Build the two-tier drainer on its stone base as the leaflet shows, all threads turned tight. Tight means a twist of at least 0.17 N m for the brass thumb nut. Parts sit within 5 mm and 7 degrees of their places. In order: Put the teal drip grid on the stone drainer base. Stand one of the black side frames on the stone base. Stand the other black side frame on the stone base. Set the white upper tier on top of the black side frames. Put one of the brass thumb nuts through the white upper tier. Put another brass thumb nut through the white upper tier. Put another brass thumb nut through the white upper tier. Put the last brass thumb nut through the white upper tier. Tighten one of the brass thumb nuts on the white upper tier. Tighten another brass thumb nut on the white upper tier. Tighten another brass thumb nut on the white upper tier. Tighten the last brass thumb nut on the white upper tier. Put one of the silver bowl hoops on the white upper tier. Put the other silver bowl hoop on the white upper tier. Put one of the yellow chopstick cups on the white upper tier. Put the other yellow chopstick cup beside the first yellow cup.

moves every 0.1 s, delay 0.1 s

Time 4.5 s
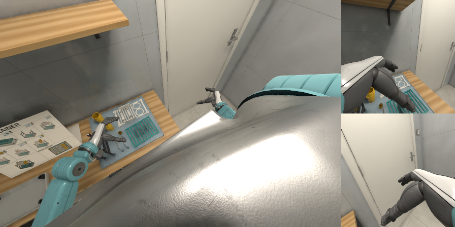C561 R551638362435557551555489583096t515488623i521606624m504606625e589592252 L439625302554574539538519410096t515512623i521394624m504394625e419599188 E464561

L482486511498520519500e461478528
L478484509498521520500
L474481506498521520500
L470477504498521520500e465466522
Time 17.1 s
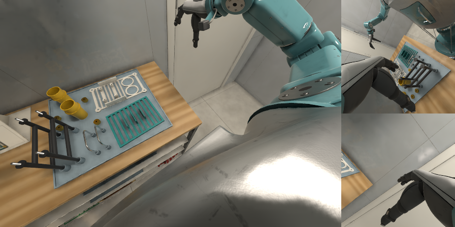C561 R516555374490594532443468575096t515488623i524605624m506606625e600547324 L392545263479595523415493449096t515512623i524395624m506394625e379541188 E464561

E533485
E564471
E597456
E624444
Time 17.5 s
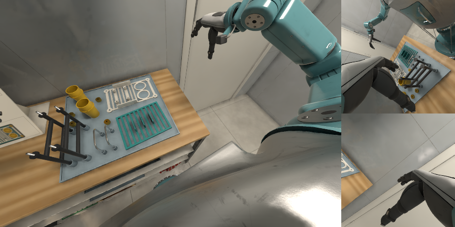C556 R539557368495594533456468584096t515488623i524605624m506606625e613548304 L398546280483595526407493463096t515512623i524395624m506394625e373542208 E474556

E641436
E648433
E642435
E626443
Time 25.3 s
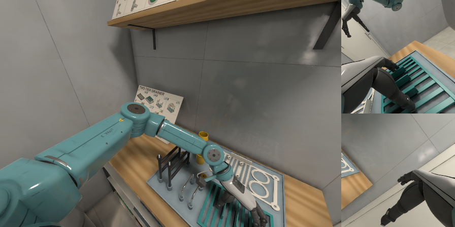C529 R635566261526594521551468580096t515488623i524605624m506606625e618558165 L554616290502598479417513555096t515511623i524399625m506396625e470548331 E534529

Lt500493501i500505500m500505500
Li500499500m500505500
Lt500494500m500505500
Lm501505500
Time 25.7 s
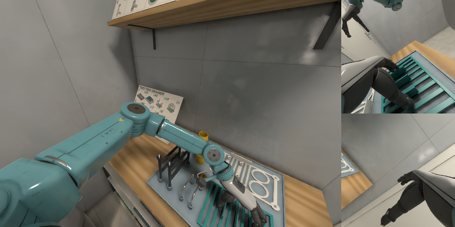C529 R635566261526594521551468580096t515488623i524605624m506606625e618558165 L554615290502598480417513555086t516505624i524404625m506403625e470547331 E534529

Lt500495500m501500500
Lt500499500m500501500
Lt500489501i500505501m500505500
Lt500479501i499510502m500511500
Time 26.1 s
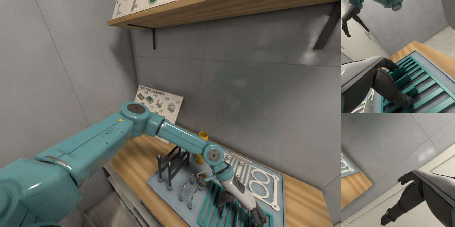C529 R635566261526594521551468580096t515488623i524605624m506606625e618558165 L554616290502598480417513555083t516501624i524402626m507404625e470548331 E534529

Lt501471499i499514501m500515499
Lt501473499
Lt501473499m500515499
hold
hold
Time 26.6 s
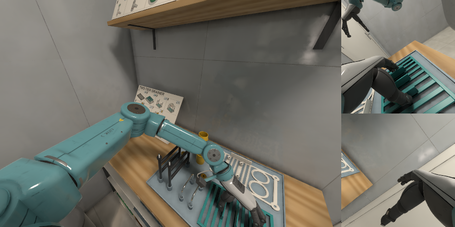C529 R635566261526594521551468580096t515488623i524605624m506606625e618558165 L554616290502598480417513555078t516499625i524405626m507406625e470548331 E534529

L500498500
L500494500
L500484500499499499500e496488502
L499472501499496500500e494477502
L495456504500489500500e487459502
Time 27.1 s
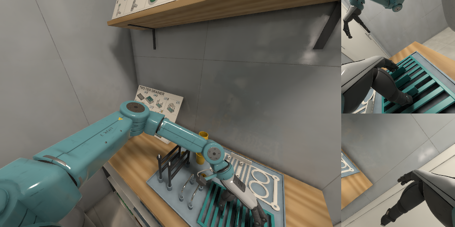C529 R635566261526594521551468580096t515488623i524605624m506606625e618558165 L554614290502598479417513555078t516499625i524406626m507406625e469545331 E534529

L490444507500483500500e479442499
L481438513500477500500
L472438519500474500500
L463442525500473500500
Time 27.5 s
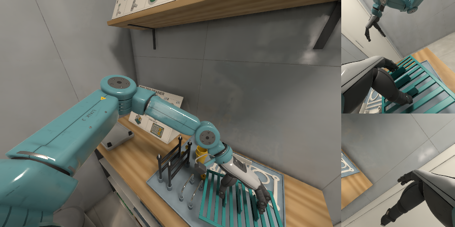C529 R635566261526594521551468580096t515488623i524605624m506606625e618557165 L550591293507598481407514534078t516499625i524406626m507406625e460522330 E534529

L457448530500473501500e437455476
L452456534499472501500e429485482
L448462537499472501500e425515489
L445468540500472501500e428536492
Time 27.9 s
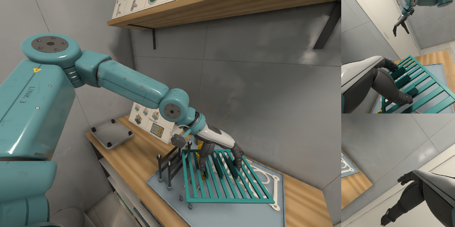C529 R635566261526594521551468580096t515488623i524605624m506606625e618557165 L535570304514598484401514500078t516499625i524406626m507406625e433504322 E534529

L443473542501472501500e436546490
L442478544501472501500e446544485
L441482544500472501500e455539481
L439486544500472501500
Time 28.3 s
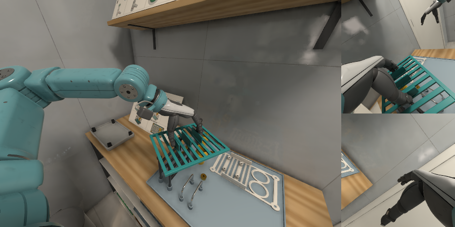C529 R635566261526594521551468580096t515488623i524605624m506606625e618557165 L513558320519598491409514460078t516499625i524406626m507406625e406521316 E534529

L439489544500472502500
L439492544500472502500
L438496545500471502500
L437499545500471501500
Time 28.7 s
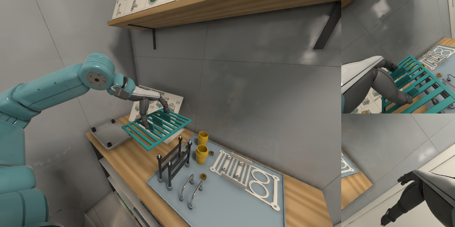C529 R635566261526594521551468580096t515488623i524605624m506606625e618557165 L484552341522598499436514425078t516499625i524406626m507406625e392535308 E534529

L438502545500472501500
L438505544500472502500
L438508544500471502500
L438512544500471501500
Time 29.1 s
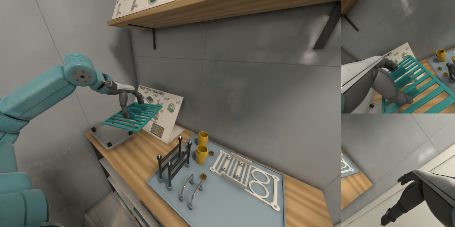C529 R635566261526594521551468580096t515488623i524605624m506606625e618557165 L459552359520598508471514405078t516499625i524406626m507406625e386544301 E534529

L439516544500472501500e498509494
L440520543500472502500e499507498
L442525542499471502500
L444531540499471501500
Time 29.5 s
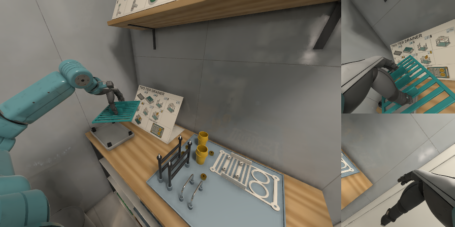C529 R635566261526594521551468580096t515488623i524605624m506606625e618557165 L434558378515598515511513402078t516499625i524406626m507406625e385547298 E534529

L446536538500472501500
L450544534500472502500
L456552531500472502500
L466558524500472501500
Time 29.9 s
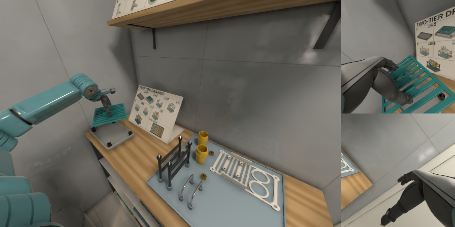C529 R635566261527594521551468580096t515488623i524605624m506606625e618557165 L412573394508598519549512414078t516499625i524406626m507406625e386546300 E534529

L475560517500475501500t500473499i500511501m499515499
L485553509500481501500
L492541504500488501500
L497524501
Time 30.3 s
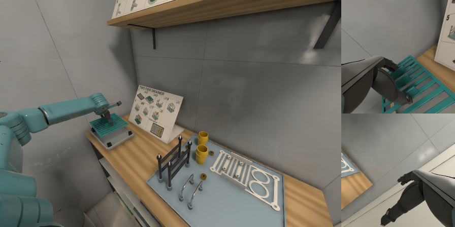C529 R635566261527594521551468580096t515488623i524605624m506606625e618557165 L401597401501598520576512436078t516499625i524406626m506406625e391542308 E534529

L499511500
hold
L500501500
hold
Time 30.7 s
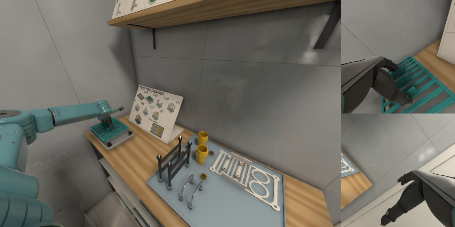C529 R635566261527594521551468580096t515488623i524605624m506606625e618557165 L400603402500598520578513439078t515499625i524406626m506406625e393543310 E534529

hold
hold
L501500501502500502500
L502501501503501504500
L502501500503501504500
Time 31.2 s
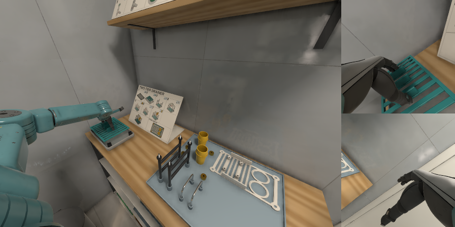C529 R635566261526594521551468580096t515488623i524605624m506606625e618557165 L400604402499598521578514439078t515499625i524406626m506406625e394543310 E534529

L501502500503501503500
L500506499502500503500
L500510499501500502500
L501509500
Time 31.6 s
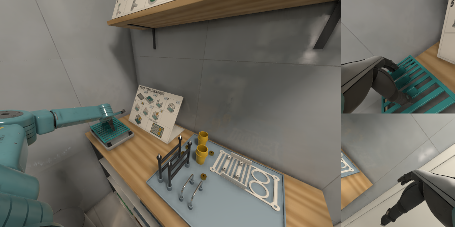C529 R635566261526594521551468580096t515488623i524605624m506606625e618557165 L400605402494597525577521439078t515499625i524406626m506406625e394543310 E534529

L501506499499500499500
L502502499499500498500
L501501499499500498500
L500502500497500497500
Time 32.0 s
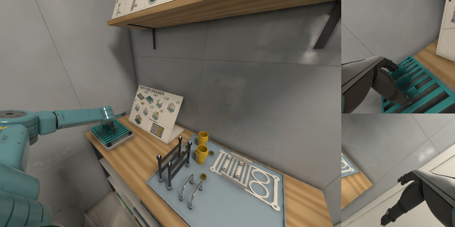C529 R635566261526594521551468580096t515488623i524605624m506606625e618557165 L401608402495597524577520439078t515499625i524406626m506406625e394543311 E534529

L499503501496500496500
L499503501497500496500
L499502501498500497500
L499501501
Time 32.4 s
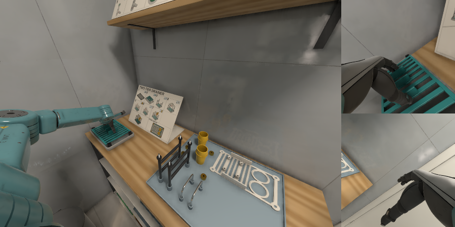C529 R635566261526594521551468580096t515488623i524605624m506606625e618557165 L401609402499598520578513438078t515499625i524406626m506406625e395543311 E534529

hold
hold
hold
L499503500
L499507500
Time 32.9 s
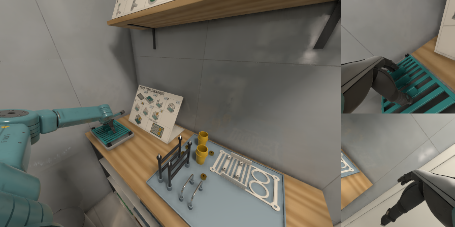C529 R635566261526594521551468580096t515488623i524605624m506606625e618557165 L401610402501598519578512438078t515499625i524406626m506406625e395543311 E534529

L499509500
L500508500
L500507500
L500506500
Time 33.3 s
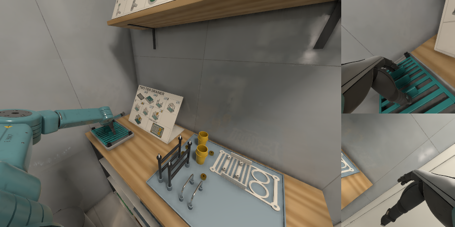C529 R635566261526594521551468580096t515488623i524605624m506606625e618557165 L400612402500598520578512438078t515499625i524406626m506406625e396543312 E534529

L500507500
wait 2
L500504500
L500501500
L500494500
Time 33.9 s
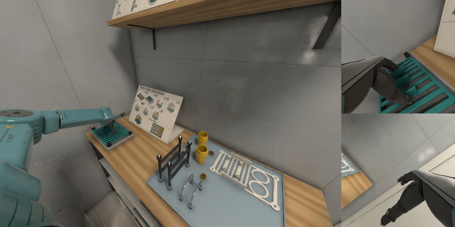C529 R635566261526594521551468580096t515488623i524605624m506606625e618558165 L400613402501598520578512438078t515499625i524405626m506406625e396544313 E534529

L500487500
L500482500t502473499m499515499
L500482499
L500486500
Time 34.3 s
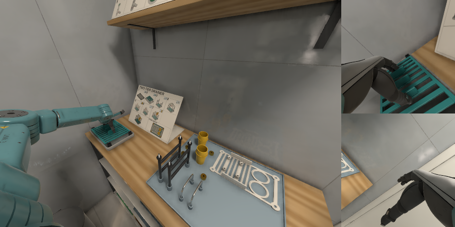C529 R635566261526594521551468580096t515488623i524605624m506606625e618557165 L400608402501598519578512438078t515499625i524406626m506406625e395543311 E534529

L500492500
L500496500
hold
hold
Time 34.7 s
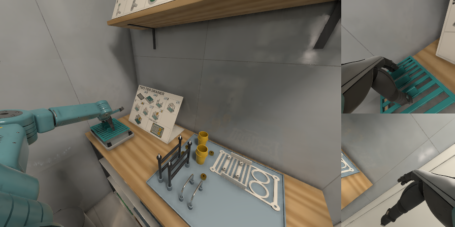C529 R635566261527594521551468580096t515488623i524605624m506606625e618557165 L400604402501598519578512438078t516499625i524406626m505406625e394543310 E534529

hold
hold
L500500500504501500500
L500499500507502501500
L500500499506502502500
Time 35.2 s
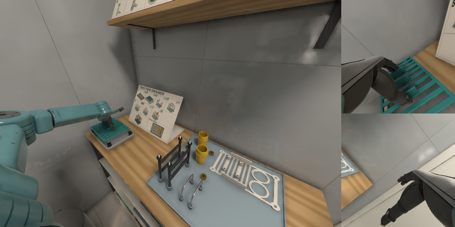C529 R635566261526594521551468580096t515488623i524605624m506606625e618557165 L400604402501598521577513438078t516499625i524406626m505406625e393543309 E534529

L501502499504501502500
L501507499503500502500
L501510499502500502500
L501509499500500501500
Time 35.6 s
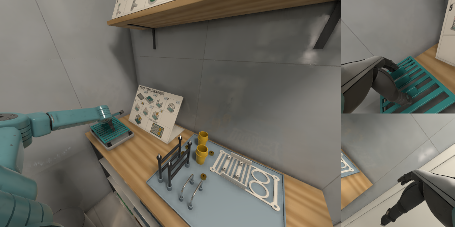C529 R635566261526594521551468580096t515488623i524605624m506606625e618557165 L401606402498596529576520438078t516499625i524406626m505406625e392544308 E534529

L501505499499500499500
L501502499498500498500
L501501499498500498500
L500502500498500497500
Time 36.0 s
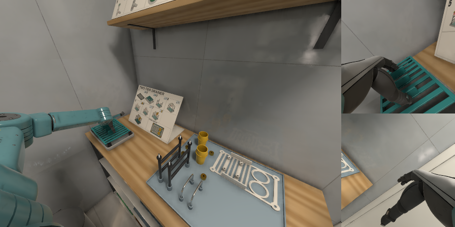C529 R635566261526594521551468580096t515488623i524605624m506606625e618557165 L401608402499596527576518438078t516499625i524406626m505406625e392544309 E534529

L499503501497500496500
L499504501497500496500
L499503501498500497500
hold
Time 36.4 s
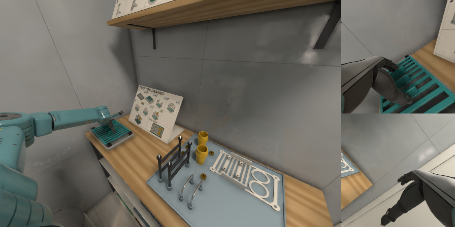C529 R635566261526594521551468580096t515488623i524605624m506606625e618557165 L401609402504597524577513437078t516499625i524405626m505406625e393544309 E534529

L500500500499500500500
hold
hold
L499503501
